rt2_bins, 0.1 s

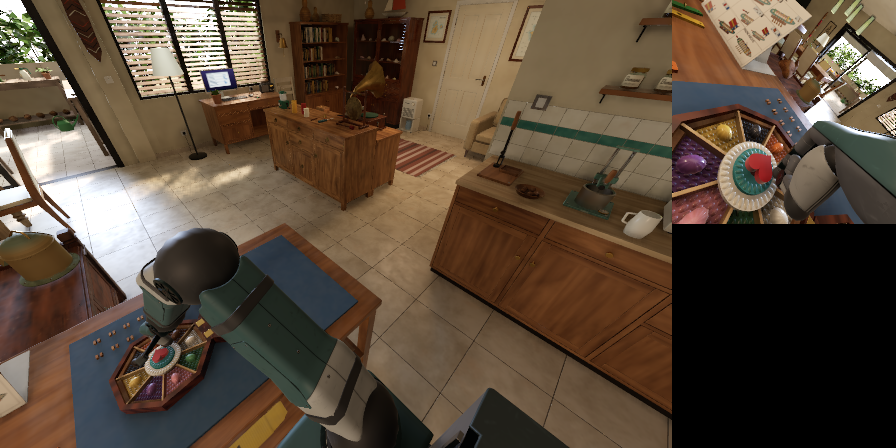R 603 223 931, 0 0 -100, 93 36 0, 0, tips 21 44 80, 17 48 125, 6 44 75. Base. Camera 2 113 1650, 57 -55 -61, -70 -72 0

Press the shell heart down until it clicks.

0 127 128 128 128 128 128 255 128 128 128 128 128 128 128 128 128 128 128 128
